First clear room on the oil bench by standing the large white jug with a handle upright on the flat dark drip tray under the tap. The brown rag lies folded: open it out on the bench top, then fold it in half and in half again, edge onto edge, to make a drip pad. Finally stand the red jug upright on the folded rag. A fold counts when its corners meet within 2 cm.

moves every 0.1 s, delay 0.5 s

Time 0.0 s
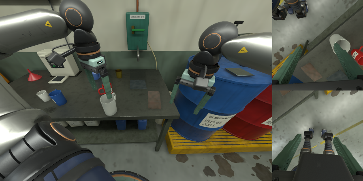C540 R546571309500600500582500442080e589522252 L466561320500600500418500558080e400518300

hold
L498502502499497500500
L496506505497493499492
L492512509493487498500
L488518514489480497494e492521504
L486522517486474497500e491512496
L485523518486472497495e492507492
L486521517487472497500e493509494
L486520517486472497494e494508495
L487520517486472497500e496504496
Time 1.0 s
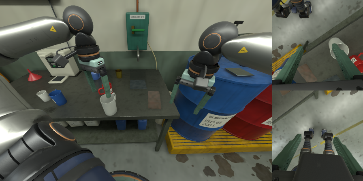C540 R546571309500600500582500442080e589522252 L464565323502600493411505546068e398522302

L487520518486472497495e498501497
L488520518486473497500
L488521518486472497494
L488521519486472497500
L487520521486472497494
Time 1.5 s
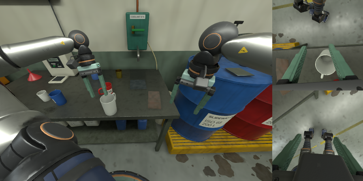C540 R546571309500600500582500442080e589522252 L456577332518594471402516492055e395528299

L487521521486473496500
L486522522487473496500
L488518519489478498500
L492512513492485499500
L496507507496492499500
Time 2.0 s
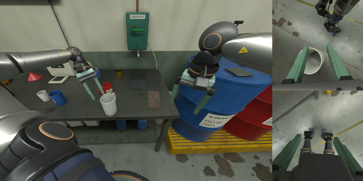C540 R546571309500600500582500442080e589522252 L449588341541583462421512440040e394530299

L498503503499497500497
L500500500500500500497
hold
L500500500
hold
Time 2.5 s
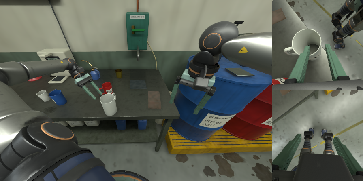C540 R546571309500600500582500442080e589522252 L443598350559573466450500413038e394535302

hold
L500500499
L501502496
L503505493
L507509489
L510514488
L512517489
L513517492
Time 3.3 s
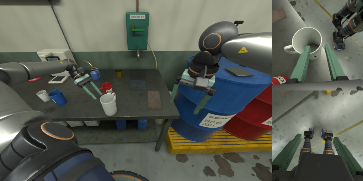C540 R546571309500600500582500442080e589522252 L443598350560573466451500413035e394535302

L511513494
L507509496
L504505498
hold
hold
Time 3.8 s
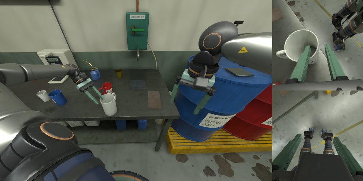C540 R546571309500600500582500442080e589522252 L447604345560573467451500413035e394534301

L500499500500500500495
hold
L500500500500500500495
hold
L500500500500500500495
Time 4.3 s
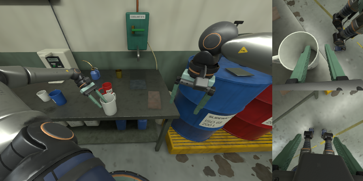C540 R546571309500600500582500442080e589522252 L451608343560573467451500413035e394535301

hold
L500500500500500500495
hold
L499500500500500500495
hold
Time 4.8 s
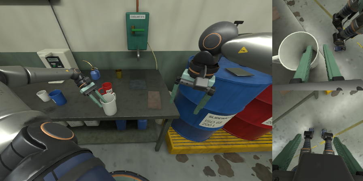C540 R546571309500600500582500442080e589522252 L451608343560573467451500413027e394535301

L500500500500500500497
hold
L500500500500500500497
L500500500
hold
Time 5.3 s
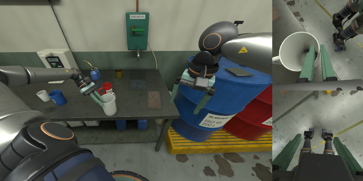C540 R546571309500600500582500442080e589522252 L451608343560573467451500413012e394535301

hold
L500494500
L502488502500499500500
L510482511500495500500
L519481522500489500500
L528487534500483500500
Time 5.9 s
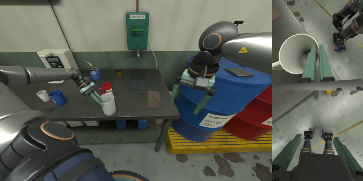C540 R546571309500600500582500442080e589522252 L451608343560573467451500413006e394534301

L535495542500479500500
L537499545500478499500
L537499546500478499500
L537499546500478499500
L536499547500477499500
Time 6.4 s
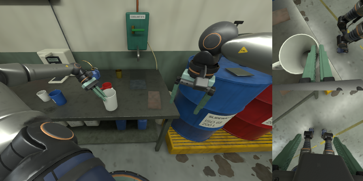C540 R546571309500600500582500442080e589522252 L456601350563573474461500408006e394534301

L535499548500477499500
L534499547500478500500
L534500547501479500500
L534501548501479500500
L533501548500479500500
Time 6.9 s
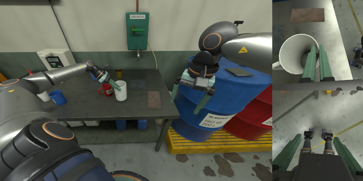C540 R546571309500600500582500442080e589522252 L476601374568573500501499400006e398552311

L533501548500479500500
L532501549501478500500
L531502548501479500500
L528501543501481500500
L525501537501483500500
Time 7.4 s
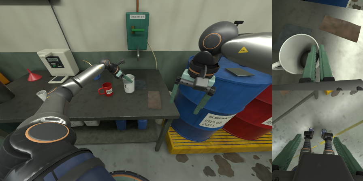C540 R546571309500600500582500442080e589522252 L495601400563573527540499408006e416571323

L518500527501488501500
L511500517501493501500
L504499509501496501500
hold
hold
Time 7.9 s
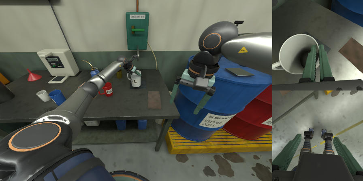C540 R546571309500600500582500442080e589522252 L511601424549573548571499429006e443571334

L500500500
L500501500
L500504501
L499506502
L499509504
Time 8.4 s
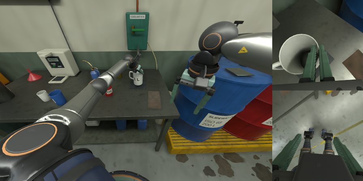C540 R546571309500600500582500442080e589522252 L515601430543573553577500437006e455567336

L499510504
L500510504
L500508503
L500504502
hold
hold
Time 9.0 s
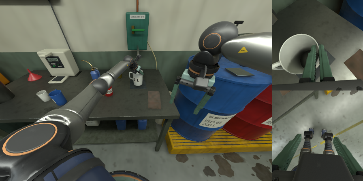C540 R546571309500600500582500442080e589522252 L515604431543573553577500437006e456568336

L499502500500500500524
hold
hold
hold
hold
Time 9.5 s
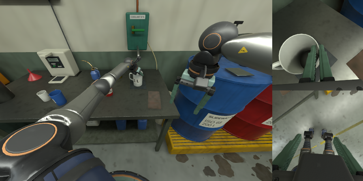C540 R546571309500600500582500442080e589522252 L515607432543573553577501436006e458568336

hold
hold
L498496497
L495491494
L490484488
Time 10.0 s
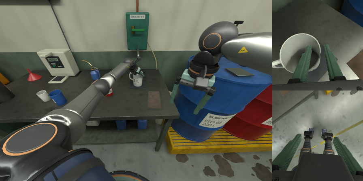C540 R546571309500600500582500442080e589522252 L515607432543573553577501436030e458568336

L487477483
L487472482
L488471484
L492477488499501500500
L495486493
hold
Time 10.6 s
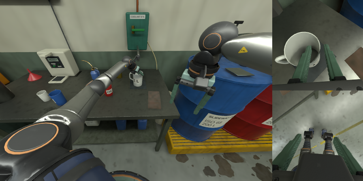C540 R546571309500600500582500442080e589522252 L512602428543573553577501437030e452569335

L499498500
hold
hold
R500504505502499499500 L504503498499499500500
R499509511504497499495 L509506495499498500503
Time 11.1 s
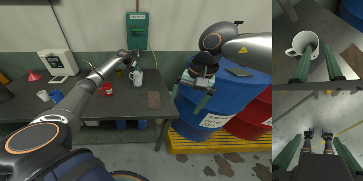C540 R546571309500600500582500442080e589522252 L507591422543573553577500436030e441567335

R499518521507494498500 L516512491497496502500
R499526531510492496495 L522518487496495503505
R498532538513490495500 L529522482495493503500
R497534543515488495495 L532526479493492503504
R497536545516487495500 L535527478493492503500
R497536545517487495494 L535528479493491504503
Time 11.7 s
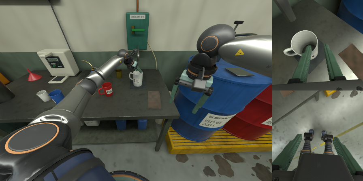C540 R546572311501600503583501444075e589522252 L509592421542574553578500438032e442567335

R497536545517488495500 L535528478493491504500
R497535544517488495495 L534526479493492504504
R496535545517487495500 L533528479494492504500
R497535545516487495495 L529528482495493503500
R496536544516488495500 L521529487496495502500
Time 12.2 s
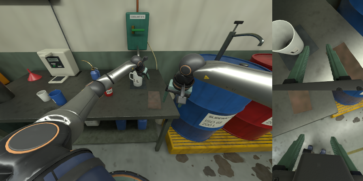C540 R545589331506596527592505462065e585531258 L524603412532581550586498448041e453571335

R496536540515489495500 L513528492497497501500
R497535529511492497500 L505522496
R499533519508495498500 L502515499
R500525509 L500507500
R500517503 L500502500500500500500
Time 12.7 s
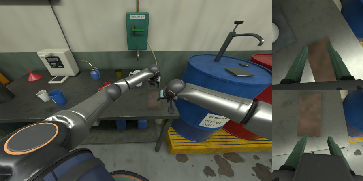C540 R543608355505583555599504486049e580545264 L541618401518588544593500462048e472573332

R500508501
R500503500500500500500
hold
hold
L500500500
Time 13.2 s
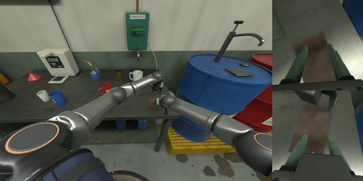C540 R541626369501572569600500499049e572560266 L545628398516589542594500465048e478575330

R497505498 L498505499
R494509497 L496511499
R493509496 L496512499
R496505497 L498509500
R498502498 L500504500
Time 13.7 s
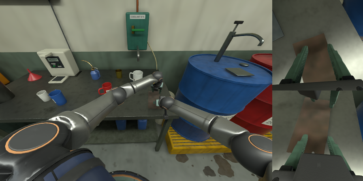C540 R541628369501572569600500499049e571562267 L545628398516589542594500465048e478575330

L501502500
L501502501
R500501501500500500497 L500502501
L500502501
hold
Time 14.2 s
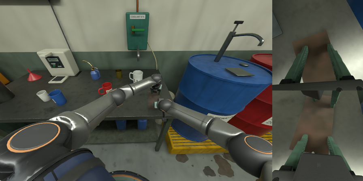C540 R539631367501572569600500499049e570563267 L543633398516589542594500465048e476578330

hold
hold
hold
hold
R501501500500500500503
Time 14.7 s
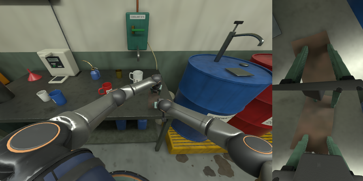C540 R539631368501572569600500499046e570564267 L544633398516589543594500465048e477578330

R501501501
R500501501
R499501500500500500497 L500502501
hold
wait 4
R501501501500500500503
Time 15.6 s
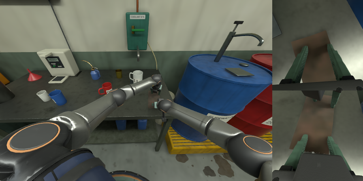C540 R539632368501572570600500499046e570564267 L544633399516589543594500465048e477577329

hold
R500501501499500500497
hold
R500501500500500500500
R500501500
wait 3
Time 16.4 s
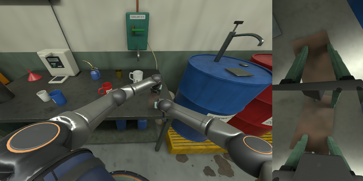C540 R539632368501572569600500499048e570564267 L544633399516589543594500465048e478577330

R500501500500500500503
hold
hold
R500501501499500500497
hold
hold
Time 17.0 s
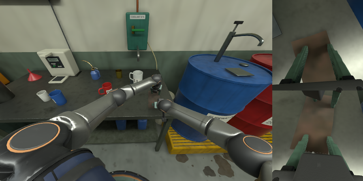C540 R539632368501572570600500499046e570564267 L544633399516589543594500465048e478577329

hold
hold
R500501500500500500493 L499503500500500500490
R498501500 L498503501500500500490
R496502501500500500490 L496502501500500500490
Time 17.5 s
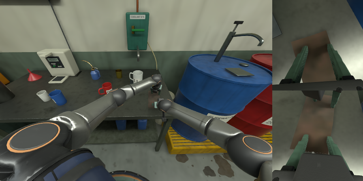C540 R539632368501572569600500499046e570564267 L544633399516589543594500465048e478577329

R495502501500500500490 L496502502500500500491
R495501500500500500491 L495503502499500500490
R494502500 L495503502
R494502501500500500492 L495503502500500500490
R495502500 L495503502500499500490
R496502500499500500494 L495503502500500500493
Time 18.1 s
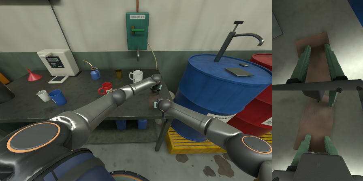C540 R538632368501572569600500499030e569564267 L543633399516589543594500465033e477578330

R495502500 L495503502
R496502501 L496503501499500500504
R497502500500500500503 L497503501
R498502500
hold
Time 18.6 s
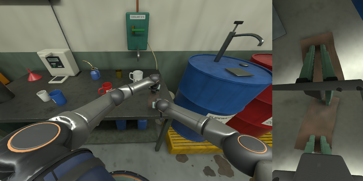C540 R535632368501572570600500499014e568564267 L541634400516589543594500465013e475578330

hold
hold
hold
R500501500499499500497 L499502501500500500497
R500500500 L499501501
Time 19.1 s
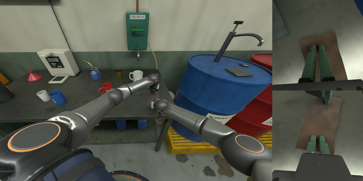C540 R534632368501572570600500499008e566564268 L539634400516589543594500465008e473578331

R500500500500500500500
hold
hold
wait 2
R500497501 L500498499
R501494501500500500532 L501495499500500500533
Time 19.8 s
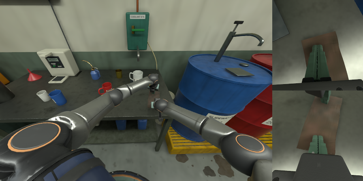C540 R534632368500572569600500499001e567564267 L539633400516589543594500465000e473578330

R503494502 L504495498
R506496503500500500540 L508496497500500500540
R507498504500500500540 L509499496500500500540
R507499504500500500538 L507500497500500500538
R504500502 L503500499
hold
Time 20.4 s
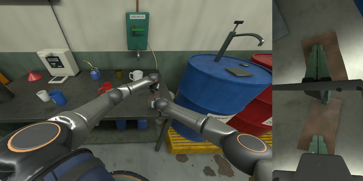C540 R534630368501572570600500499005e567563267 L539632400516589543594500465005e473578330

hold
hold
hold
R500502500 L501501500
R500505500 L501504500
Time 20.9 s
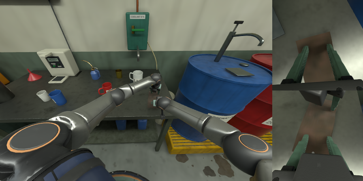C540 R537629370500572569600500499050e567563267 L542632399516589543594500465050e475577330

R500506500 L502506500
R499505500 L501506500
R499503501 L501505500
R500503501
R501502502 L500505500
R501502502
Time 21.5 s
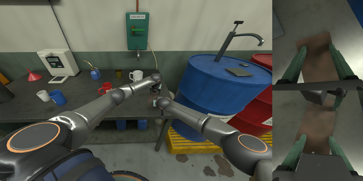C540 R537630370501572569600500499056e567564267 L543632399516589543594500465056e476577330

hold
R500502501
hold
hold
hold
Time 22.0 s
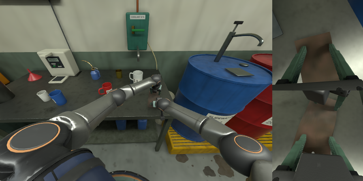C540 R537632370500572570600500499056e566565268 L543633399516589543594500465056e477578330

hold
R500503501
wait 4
L500505501499500500500
L500505501499500501500
R501504501
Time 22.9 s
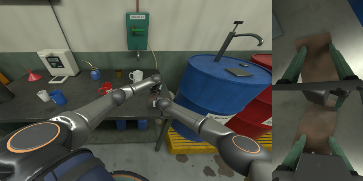C540 R537632371500572570600500499056e565565268 L543633399516589543594500465056e477578330

hold
L500505500500500500500
hold
hold
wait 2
R500504500499500501500
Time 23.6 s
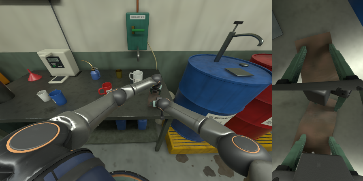C540 R537632371500572570600500499056e565565268 L543633399515589543594501465056e478577330

L499506500499500501500
hold
hold
hold
hold
R499504501499500500491 L499506500500500500490
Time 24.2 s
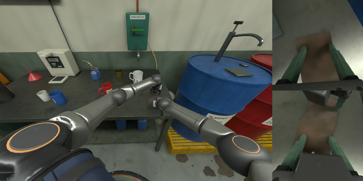C540 R537632371500572570600501500056e565565268 L544633399515589544594502465056e478577330

R498504501 L497506501500500500490
R497504500500500501490 L496506502499500501490
R496504500 L495506502
R496504500499500500500 L495506501499500500492
R495504500499500500490 L494506501
R495504500499500500490 L494506502499499501494
R496505500499500501490 L494506502
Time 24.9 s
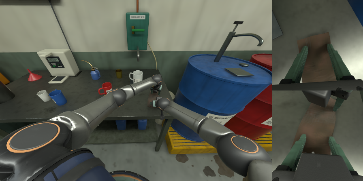C540 R537632371500572570600501499056e565566268 L543633399515588544594502465046e478577330

R496505500499500501490 L495506501499500501493
R496505499 L494506502
R495505499499500500490 L495506502500500500494
R495505500499500500490 L494506502
R495505500499500500494 L494506502499500501493
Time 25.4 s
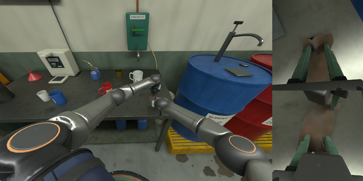C540 R535632372500571570600501499037e563566268 L542634400515589544594502465031e476577330

R494505499 L494506502
R495505499499500501493 L495506502499499501495
R495505499 L494506503
R496506499498500501503 L495506503
R501501501500500500500 L501501501500500500500
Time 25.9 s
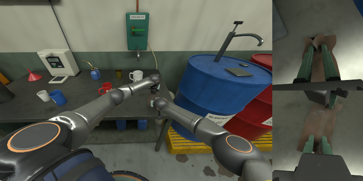C540 R533632372500571570600501499018e562566268 L540634401515588544594502465019e474578331

hold
hold
hold
L499502500
R500501500499500500497 L500502500500500500497
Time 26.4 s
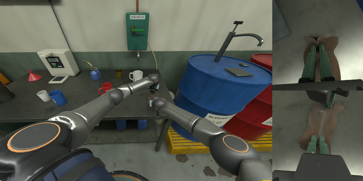C540 R531632372500571570600501499008e560566269 L539634401515589543594502465007e474578331

L500501500
R500500500
L499501501
hold
R500500500500500500497
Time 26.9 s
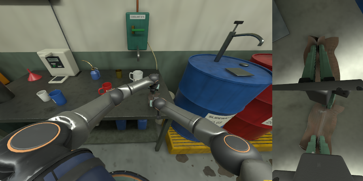C540 R532632372500571571600501499008e561566268 L539633401515589543594502465007e474578330

hold
hold
R500501500500500500507
hold
hold
R499496499 L499496501
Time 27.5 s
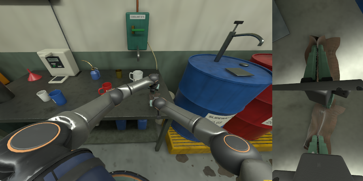C540 R532631372500571570600501499003e561566268 L539633401515589543594501465003e474578330

R497490500499500501500 L498490501500500501500
R495480500499500503500 L495481502500500502500
R492472499500499504500 L492472501501499504500
R489467495501497506500 L486467497501497505500
R486465490500495507500 L481466492501495507500
